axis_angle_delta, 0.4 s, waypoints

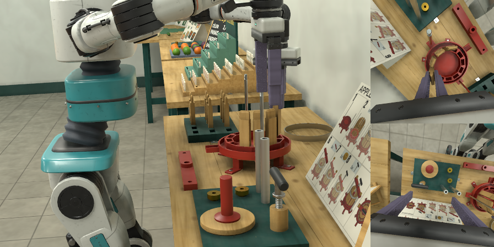R 450 -401 303, 0 0 -100, -1 100 0, 128. L 548 -29 186, 0 0 -100, -88 48 0, 15. Base. Camera 229 -1552 554, 3 97 -26, 100 -4 -5

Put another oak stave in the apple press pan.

right position: 0.0 0.1 0.0
left position: 0.3 0.1 -0.8; rotation: -0.68 -0.59 -0.43 0.4; gripper: 0.0
base: 0.0 0.0 0.0
